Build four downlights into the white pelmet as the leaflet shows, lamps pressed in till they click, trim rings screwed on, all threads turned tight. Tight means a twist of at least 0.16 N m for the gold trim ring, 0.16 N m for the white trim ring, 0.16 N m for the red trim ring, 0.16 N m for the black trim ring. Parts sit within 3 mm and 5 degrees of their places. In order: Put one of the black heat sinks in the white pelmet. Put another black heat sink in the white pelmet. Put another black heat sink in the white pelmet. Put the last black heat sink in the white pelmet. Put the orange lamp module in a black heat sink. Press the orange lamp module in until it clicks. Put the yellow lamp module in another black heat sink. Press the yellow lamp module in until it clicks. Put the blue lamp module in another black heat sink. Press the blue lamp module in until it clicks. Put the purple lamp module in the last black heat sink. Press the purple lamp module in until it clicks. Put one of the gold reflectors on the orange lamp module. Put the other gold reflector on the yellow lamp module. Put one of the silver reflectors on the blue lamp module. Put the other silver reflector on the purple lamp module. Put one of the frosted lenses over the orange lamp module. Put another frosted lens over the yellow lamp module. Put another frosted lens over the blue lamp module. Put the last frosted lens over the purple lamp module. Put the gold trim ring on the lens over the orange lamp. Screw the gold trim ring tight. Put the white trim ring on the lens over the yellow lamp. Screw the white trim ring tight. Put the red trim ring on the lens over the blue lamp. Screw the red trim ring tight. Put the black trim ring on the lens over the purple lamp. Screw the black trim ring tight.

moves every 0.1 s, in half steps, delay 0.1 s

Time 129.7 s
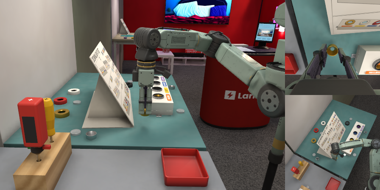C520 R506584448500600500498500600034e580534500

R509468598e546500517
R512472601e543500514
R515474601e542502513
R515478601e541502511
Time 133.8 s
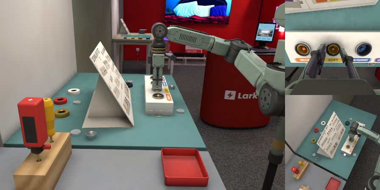C520 R519583514500600500498500600044e607543510

R479484430e478484494
R474490410e472490493
R468490398500500500503e461484490
R467490391e455482487
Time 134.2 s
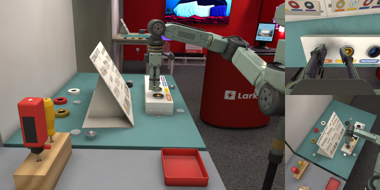C520 R515580498500600501498499600044e603540508

R466490390e450482484
R467492391497500500500e445486482
R466490390e441482478
R467490391e440480474
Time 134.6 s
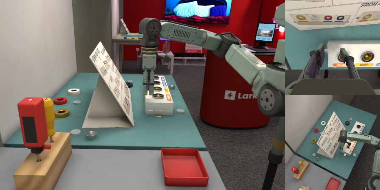C520 R508578476500600500498500600047e593536505

R467490391e436482469
R466492393e436482466
R466492393499500501503e434480461
R467490391
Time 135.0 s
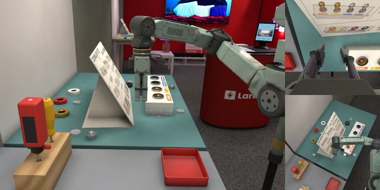C520 R501576453500600500498500600047e580532499

R467490391
R459496397
R447502402e425490436
R431514420
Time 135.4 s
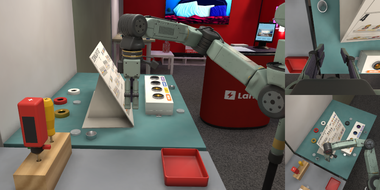C520 R493575431500600500498500600050e564529488

R416526442
R405542471
R403548495e442532450
R418542511e459528462
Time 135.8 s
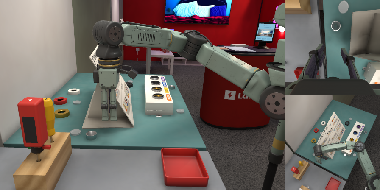C520 R476581420501600500498500600050e549532475

R437532515e470522471
R460522513
R478512509
R491504505
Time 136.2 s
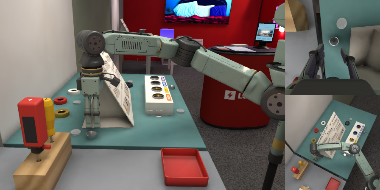C520 R464587422500600500498500600050e542537468

R496502504
hold
hold
hold
R493520501
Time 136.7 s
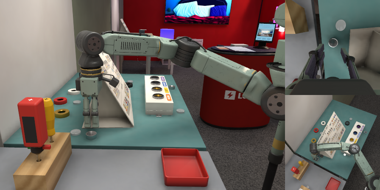C520 R463587423500600500498500600050e541538467

R486540502
R484552504
R489546502
R494532503
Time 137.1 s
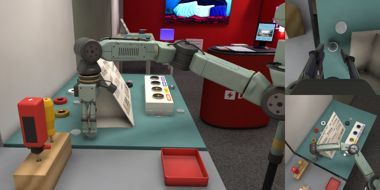C520 R461594423500600500498500600050e540541467

R497516500
R500506500
hold
hold
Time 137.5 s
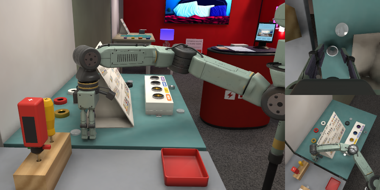C520 R460598423500600500498500600050e539544467

R500500500500500500480
hold
hold
hold
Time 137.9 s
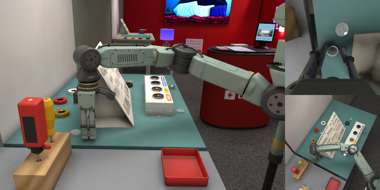C520 R460598423500600500498500600044e539544468

hold
hold
hold
R500500500500500500494
hold
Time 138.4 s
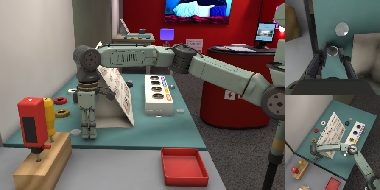C520 R460598423500600500498500600034e539544468

hold
hold
hold
R503484500e503482497
R509466497
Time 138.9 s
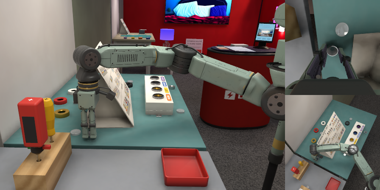C520 R460598423500600500498500600034e539544468

R530452494
R551450491
R574450491
R588448495e548462543
